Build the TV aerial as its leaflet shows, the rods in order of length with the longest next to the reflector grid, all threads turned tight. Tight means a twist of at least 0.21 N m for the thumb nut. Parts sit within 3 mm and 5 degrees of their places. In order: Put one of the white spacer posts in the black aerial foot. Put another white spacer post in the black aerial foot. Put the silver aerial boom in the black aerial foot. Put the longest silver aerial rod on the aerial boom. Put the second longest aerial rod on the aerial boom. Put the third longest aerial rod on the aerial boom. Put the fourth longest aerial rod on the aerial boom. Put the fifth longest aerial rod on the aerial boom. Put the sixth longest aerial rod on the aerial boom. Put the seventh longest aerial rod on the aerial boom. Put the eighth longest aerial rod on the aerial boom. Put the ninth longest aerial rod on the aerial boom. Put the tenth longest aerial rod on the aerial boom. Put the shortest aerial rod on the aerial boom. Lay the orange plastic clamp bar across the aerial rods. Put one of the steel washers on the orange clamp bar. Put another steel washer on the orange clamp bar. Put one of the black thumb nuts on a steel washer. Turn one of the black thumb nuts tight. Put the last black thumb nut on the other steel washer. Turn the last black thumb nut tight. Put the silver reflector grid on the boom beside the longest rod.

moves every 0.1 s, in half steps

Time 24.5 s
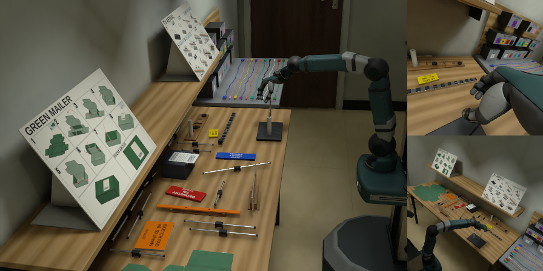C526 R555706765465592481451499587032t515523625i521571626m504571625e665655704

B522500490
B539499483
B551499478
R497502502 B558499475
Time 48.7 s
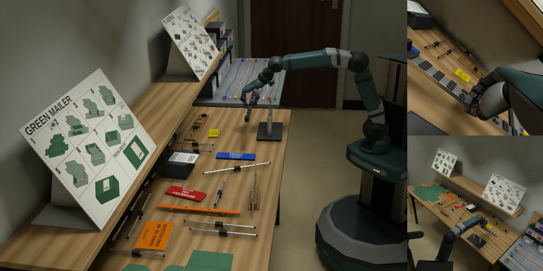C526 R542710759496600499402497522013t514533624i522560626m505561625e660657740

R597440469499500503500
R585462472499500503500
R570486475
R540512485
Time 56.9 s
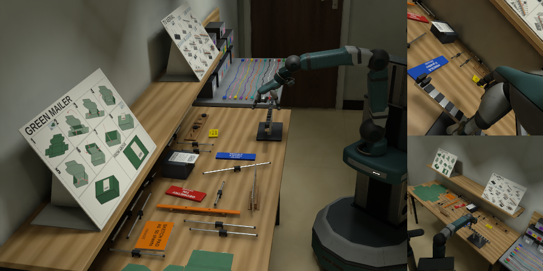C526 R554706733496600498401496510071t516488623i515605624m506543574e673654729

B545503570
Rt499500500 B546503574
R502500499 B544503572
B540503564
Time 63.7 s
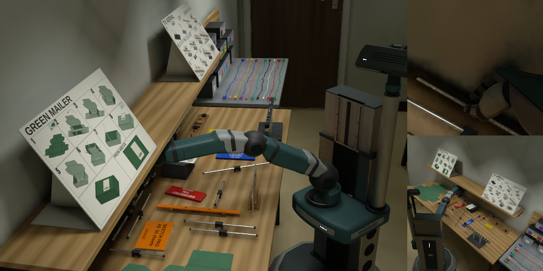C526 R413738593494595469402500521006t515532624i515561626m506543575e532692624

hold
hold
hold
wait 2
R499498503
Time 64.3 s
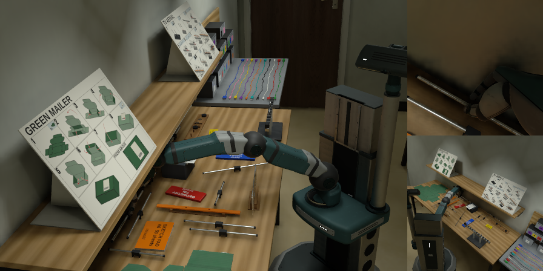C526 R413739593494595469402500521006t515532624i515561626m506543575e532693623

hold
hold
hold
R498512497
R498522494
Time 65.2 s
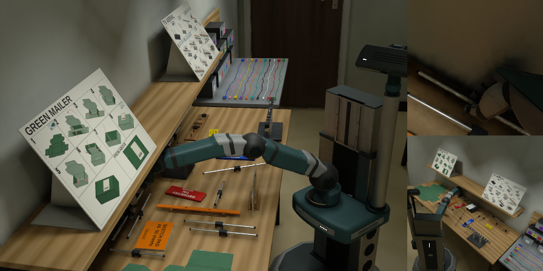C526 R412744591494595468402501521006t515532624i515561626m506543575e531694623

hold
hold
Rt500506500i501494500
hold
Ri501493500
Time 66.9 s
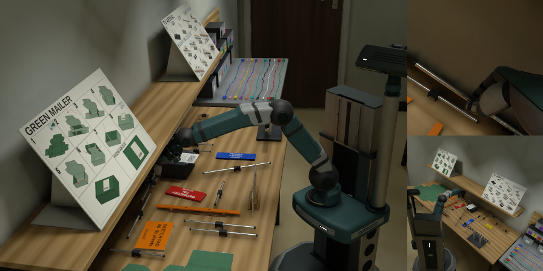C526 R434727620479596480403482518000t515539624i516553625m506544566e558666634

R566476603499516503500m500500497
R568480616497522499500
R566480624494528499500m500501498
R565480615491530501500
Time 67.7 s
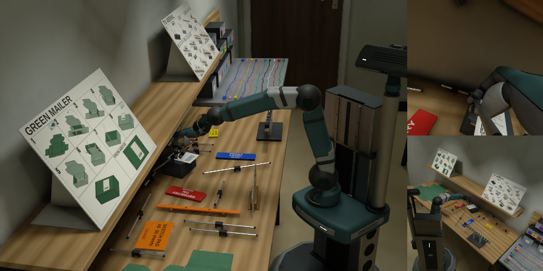C526 R458719659468592478418485555000t506538623i518549625m506544573e584656640

R555486608492530498500t509507499i499496498m500500497
R550488599493528497500t509510499i500492497m500500497
R540490584495522496500m500500497
R530494567498516497500
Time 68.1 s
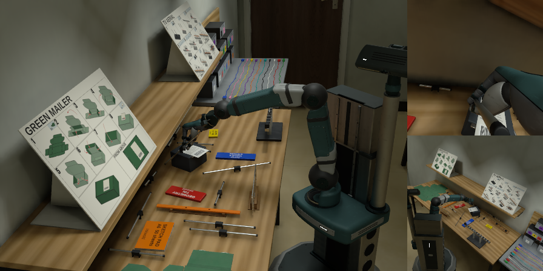C526 R465716672464591478427487567000t506540623i518549625m506544568e590655641

hold
Rt510509499m500500497
hold
hold
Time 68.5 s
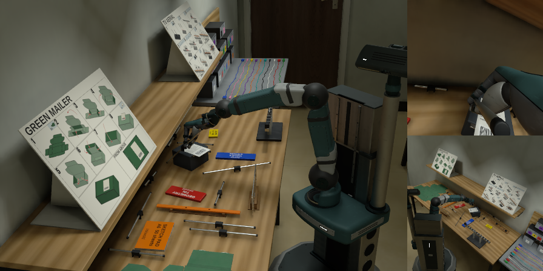C526 R466716674463590479428487568000t506540623i518550625m506544565e590655641

Rt510510498i501491497m500501498
R509500525
hold
hold
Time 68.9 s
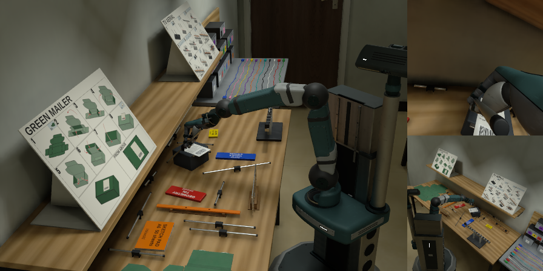C526 R466716674463591479428487568000t507541623i519550625m506545563e590655641

hold
hold
R506502520
hold
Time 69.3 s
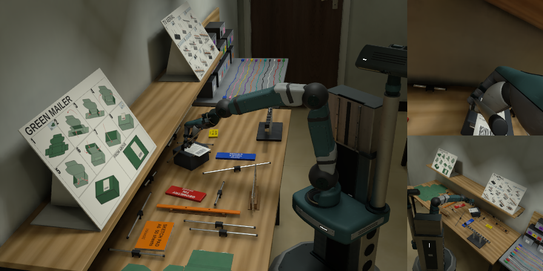C526 R466716674463591479428487569000t508542623i519550625m506545563e590655641

hold
hold
hold
hold
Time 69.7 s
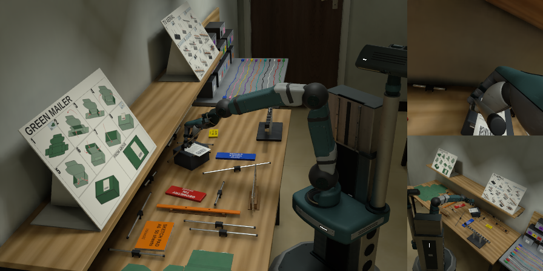C526 R467716675463591479428487569000t507542623i519550625m506545563e590655641

hold
hold
hold
hold
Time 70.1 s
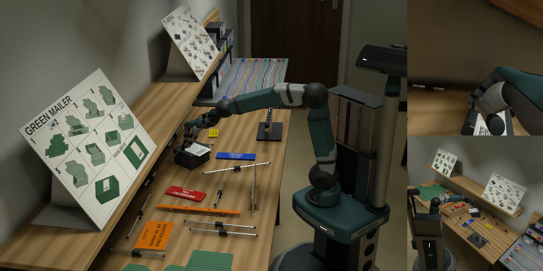C526 R467716675464591479428487569000t508542623i519550625m506545563e590655641

hold
hold
hold
hold
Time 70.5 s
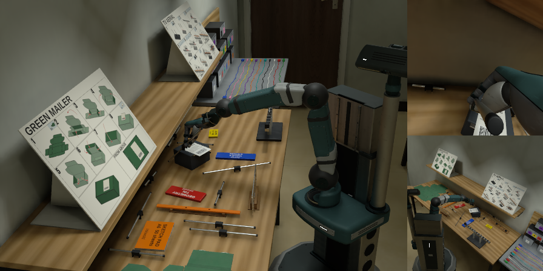C526 R467716675464591479429487569000t508542623i519550625m506545563e590655641

hold
hold
hold
hold
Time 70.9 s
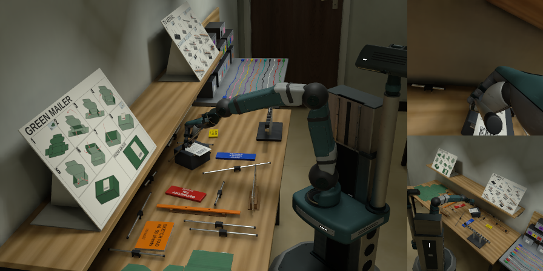C526 R467716675464591479429487569000t508542623i519550625m506545563e590655641

hold
R499504503506494494500
R496508491511486491500
R493510486514482488500
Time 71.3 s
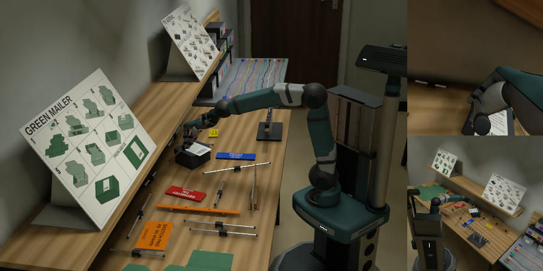C526 R466717674468593481424486563000t510543623i518549625m506545563e590655641

R493510483515480490500
R492512481514480488500
R493514478511482488500i500492497
R497516481507484486500
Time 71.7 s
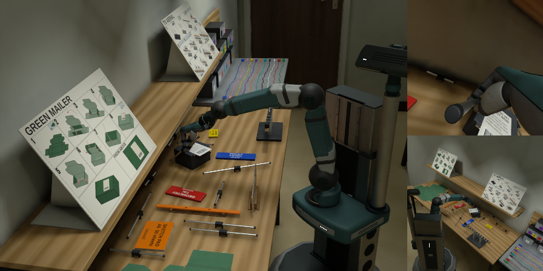C526 R465720670478597486415488551000t510542623i518549625m506545563e587655641

R501518483505486482500t505506499i500493498
R503520483504488481500t506508498i501492497
R504522485502488482500
R506522487504488485500
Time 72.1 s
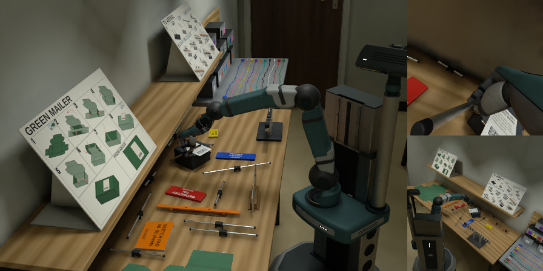C526 R467724667491599488410497543000t508540624i518549625m506545563e583656642

R505522489504490488500
R506522491503490491500
R506524491503490491500
R506524491504490492500
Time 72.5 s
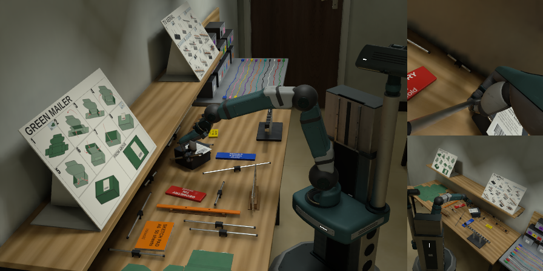C526 R468729664499600491407502535000t508541624i518547624m506545563e581657642

R506522491503490493500
R504512495502494496500i500495498
hold
R501500502
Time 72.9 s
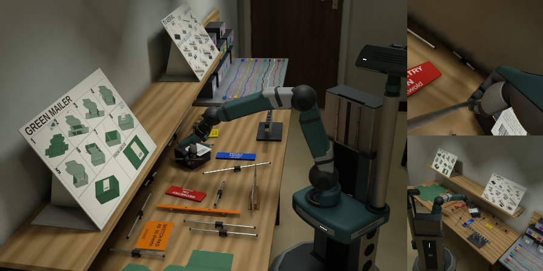C526 R469731663501600492405504532000t508541624i517547624m506545563e580657642

hold
hold
R503508501501500497500
R503518498500498493500
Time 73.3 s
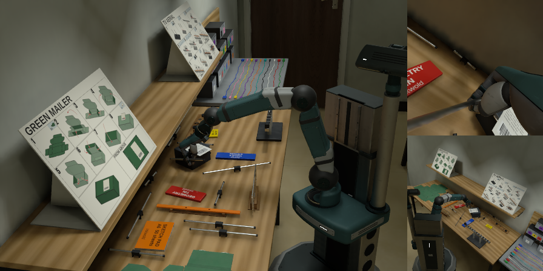C526 R469733663503600492405505531000t508541624i517547624m506545563e580657642

R505524497499496491500
R505524497499496491500i501494498
R505526497499496491500
R504526495499496491500
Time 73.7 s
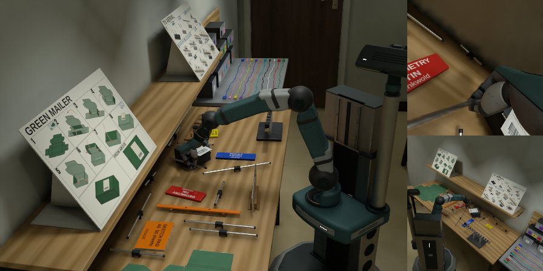C526 R470738662509599492405511529000t508541624i517547624m506545563e577658643

R504524495499496491500
R504524495499496491500
R504524495500496493500
R504524495500496493500
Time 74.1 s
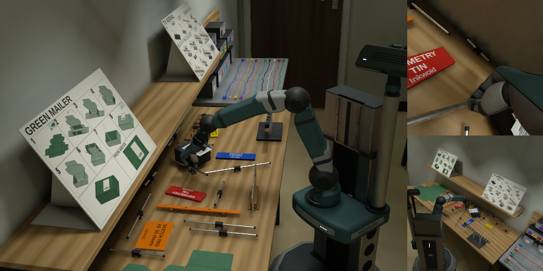C526 R471743661515599493405516526000t508541624i517547624m506545563e574659643

R504524495499496491500
R503522493499498491500
R502514496
hold
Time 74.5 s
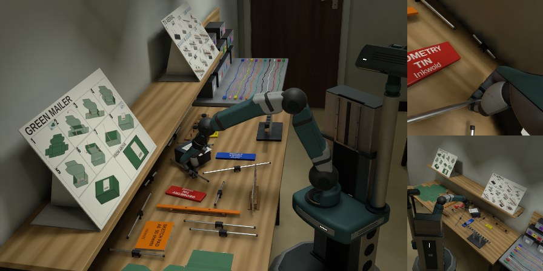C526 R472746660519598493405520524000t508541624i517547624m506545563e572660643

hold
hold
R506502491499500498500
R512502482499498498500
R516500477500496500500
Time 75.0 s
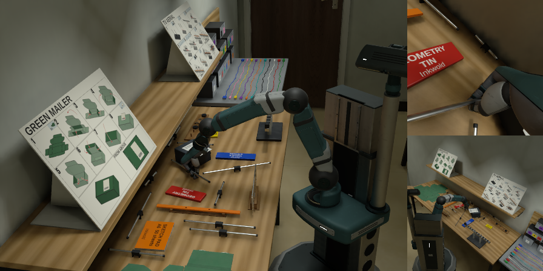C526 R473746658520598493405521522000t508541624i517547624m506545563e573659643

R514500478
R513502479499498498500
R511500481499498498500
R507500486
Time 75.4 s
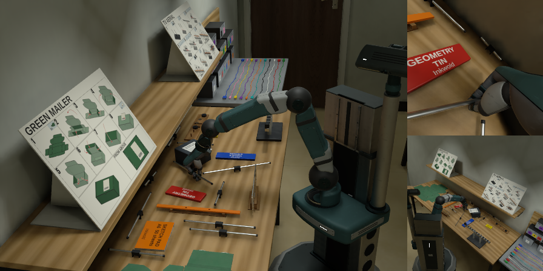C526 R476746654520598494404521520000t509541624i517547624m506545563e575658642

hold
R501500497500500500500
hold
R499500498
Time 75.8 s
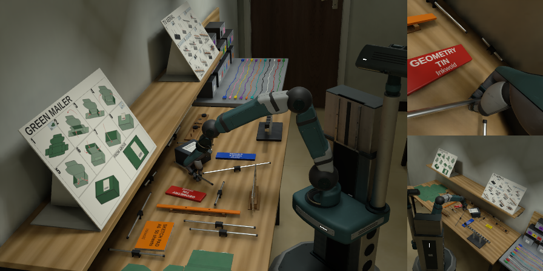C526 R476746654520598494404520520000t509541624i517547624m506545563e576658641

R493490490498500501500
R488480482499500506500
R486478471498500511500i501493497
R484484465497502517500t506507499i501495498
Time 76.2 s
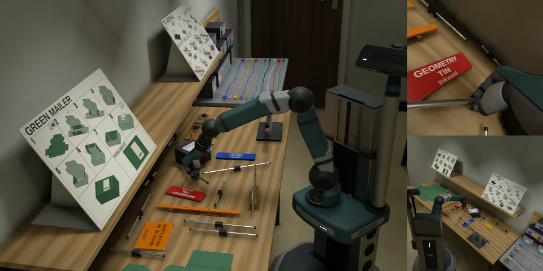C526 R473743649515599493403516520000t509541624i517547624m506545563e577658641

R484490462496502519500t506505500i501497499m500500502
R486492461494504523500t506505499m500499503
R485496460492506527500m500499504
R485498460491506530500i500495498
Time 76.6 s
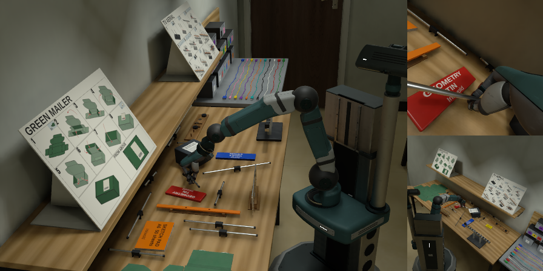C526 R469741642497599488403500523000t510541624i518548625m506544566e581657639

R483500461490506531500
R484500462488506529500t504505499m500500501
R484502462487506531500
R484504462485506532500t506506499
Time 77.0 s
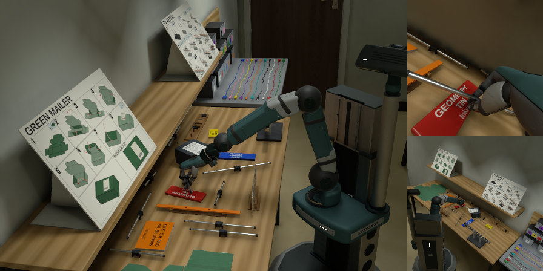C526 R465742634475595481406481528000t509541624i517548625m506544568e584656638

R484504462484506530500
R486504461484504530500
R483504461484502530500
R484504462483502528500
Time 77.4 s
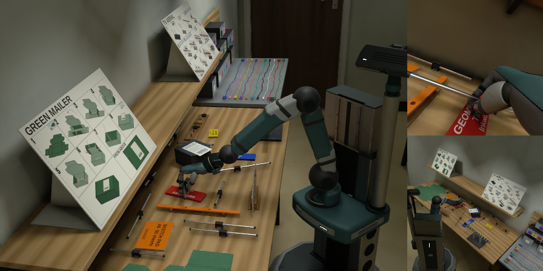C526 R461742626455585472412465533000t510541624i517548625m506544568e582656637

R485504467483502526500
R488504472486500522500
R492502481490500514500i501495498
R497500492i501496499
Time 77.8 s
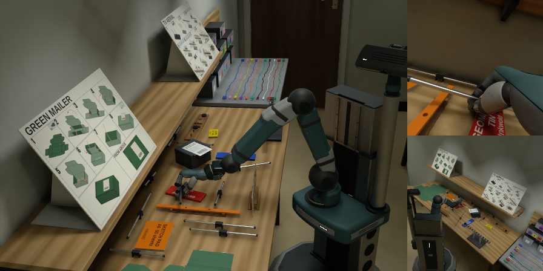C526 R459742621445576465418457537000t510541624i517548625m506544568e578658636

hold
hold
R500506500
R500512500
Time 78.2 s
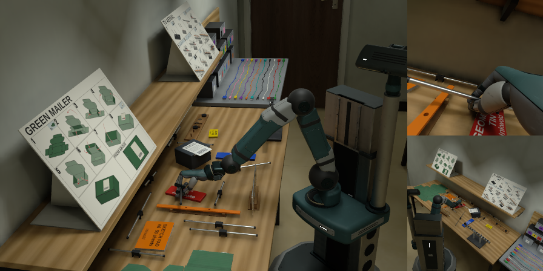C526 R459743621445576465418457537000t510542624i518549625m506544568e577658636

R500518500
R500516500
hold
hold
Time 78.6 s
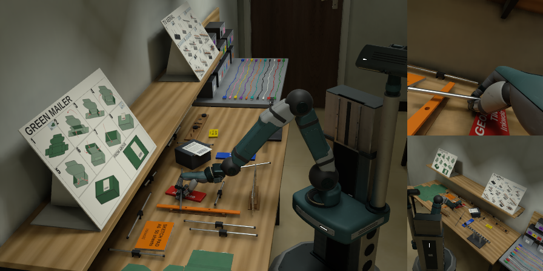C526 R459745621445575465418457537000t510542624i518549625m506544568e575658635

Rt504504499
R501502502t501501500i500499500
Rt500499500i500501500
R504500502t500496500i500503501
R504498502t500494500i499505501
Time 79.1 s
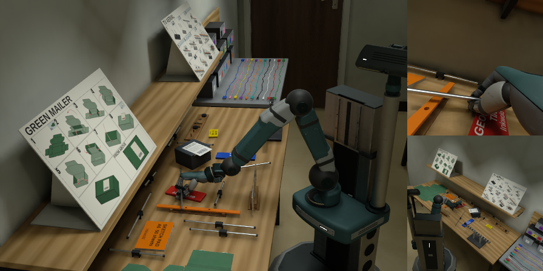C526 R459745621445576465418457537000t509541624i518549625m506544568e576658635

R504496502t504484500i498518500m500500503
R504496502t505485500i498515500m500500505
R507494503500500500500t505486500m500500505
R508492504t504491500i499504500m500500502
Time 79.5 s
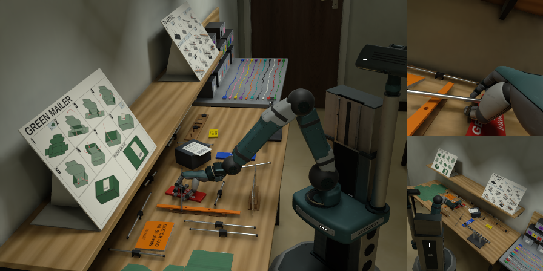C526 R460744621445576465418457537012t515527624i516564625m506544572e577658636

R509490506t503494500i499501500m500500502
R512486507500502500500t500503500
R513482508t499506501
R514478510
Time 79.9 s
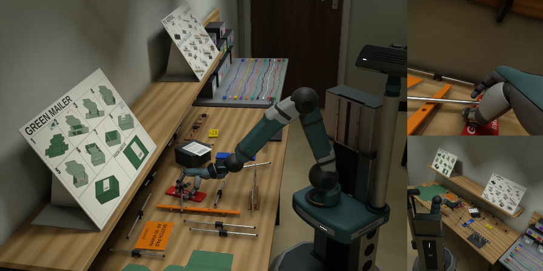C526 R462741623444576466418457538014t516525624i515565625m506544574e581657636

R513480508500502500500
R509486506t499502500
hold
R500500500
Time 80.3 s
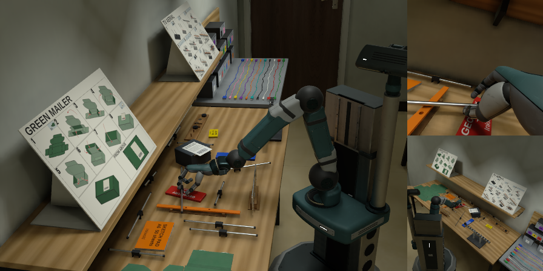C526 R464738624444576466419457539011t515529625i515565625m506544574e585656636

hold
hold
hold
R499472498506498498500t500504500i500496500
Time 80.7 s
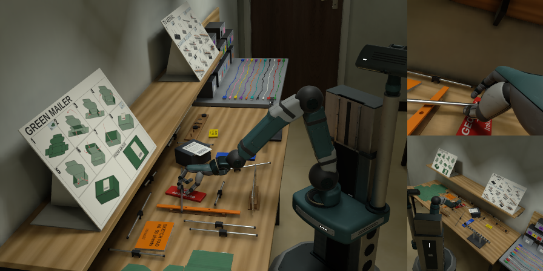C526 R464738624444576466418457539011t515529625i515565625m506544574e585656636

R495446496516492494500t500505499i500496499
R489436488534482489500t500504500i500496500
R483446482551472483500t500504499i500497499
R481456479562466480500t500499500i500501500
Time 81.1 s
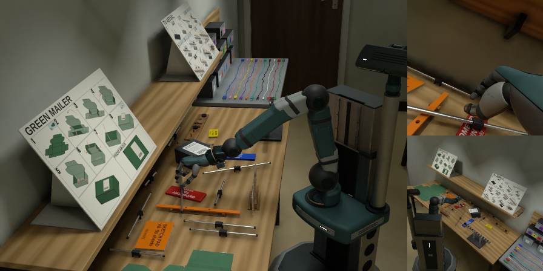C526 R462728622453586478412457520004t515534624i515561625m506544574e590655636

R483462478563462482500t500499500i500500501
R483468478560458482500i500500501
R483472478560456482500
R483476478557456484500
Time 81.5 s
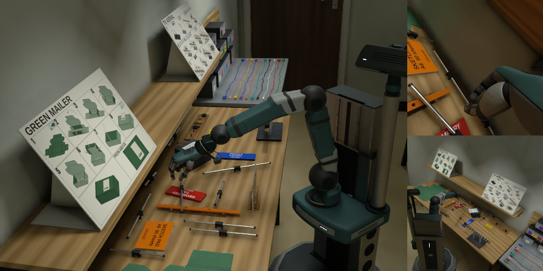C526 R459721620467594507408470476005t515533624i516561626m506544574e587655635

R486480478550456485500
R488484482543460488500
R490486485534466489500
R492490488526474492500
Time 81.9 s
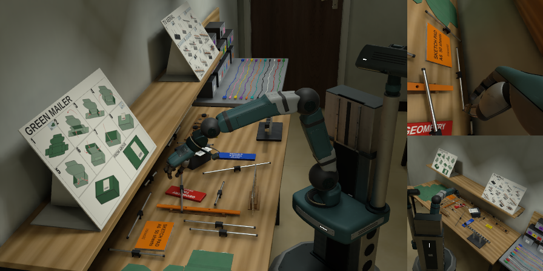C526 R457717617471591528417491445004t515533624i516560626m506544574e580657634

R496494493518482495500
R498496497509490496500
hold
hold
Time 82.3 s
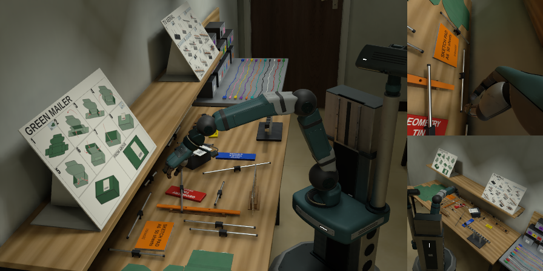C526 R456716616471590533422498437004t515533624i516560626m506544574e578657633

hold
hold
B500500510
B500500527
R501500497 B500500546
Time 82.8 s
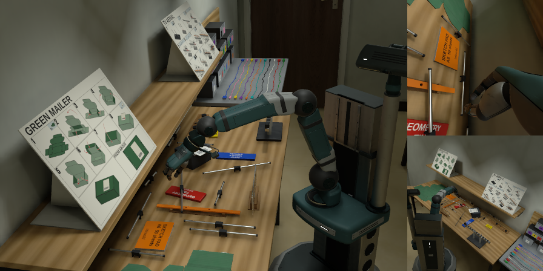C526 R457716611470590532424498435004t515533624i516560626m506544574e579657632

R501500497 B500500559
R501500497 B500500564
B501500562
B501500552
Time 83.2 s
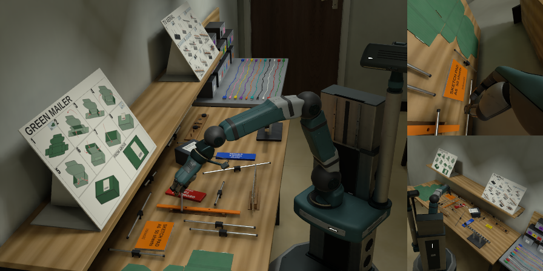C526 R466716584465590526437498423004t515533624i516560626m506544574e582657626

B501500537
R499500503 B500500518
B493500504
R498500501 B479500498
